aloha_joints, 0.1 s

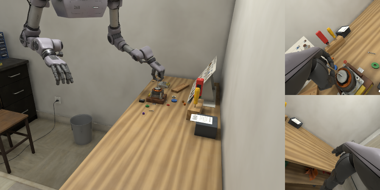R joints -40 8 138 0 -40 0, 322 -291 287, 35 -8 -93, 93 13 34, 96, tips 15 -12 123, 26 105 124, 5 106 125, -16 106 122, -40 102 103. L joints -27 15 108 -6 -41 28, 343 367 142, 8 3 -100, -97 -24 -9, 0, tips 15 -36 109, 21 -53 109, 5 -45 63, -12 -42 57, -28 -40 51. Torso joints 698. Base. Camera 1273 -666 658, -66 63 -41, 68 73 3
[-0.472, 0.254, 1.878, -0.103, -0.718, 0.493, 0.00, 0.015, -0.036, 0.109, 0.021, -0.053, 0.109, 0.005, -0.045, 0.063, -0.012, -0.042, 0.057, -0.028, -0.040, 0.051, -0.698, 0.147, 2.401, -0.001, -0.706, -0.004, 1.00, 0.015, -0.012, 0.123, 0.026, 0.105, 0.124, 0.005, 0.106, 0.125, -0.016, 0.106, 0.122, -0.040, 0.102, 0.103, 0.698, 0.000, 0.000, 0.000]

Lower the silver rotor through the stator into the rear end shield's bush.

[-0.467, 0.250, 1.861, -0.106, -0.705, 0.492, 0.00, 0.017, -0.043, 0.105, 0.021, -0.046, 0.105, 0.005, -0.045, 0.063, -0.011, -0.041, 0.057, -0.027, -0.040, 0.051, -0.698, 0.147, 2.401, 0.000, -0.706, -0.005, 1.00, 0.015, -0.012, 0.123, 0.026, 0.105, 0.124, 0.005, 0.106, 0.125, -0.016, 0.106, 0.122, -0.040, 0.102, 0.103, 0.698, 0.000, 0.000, 0.000]
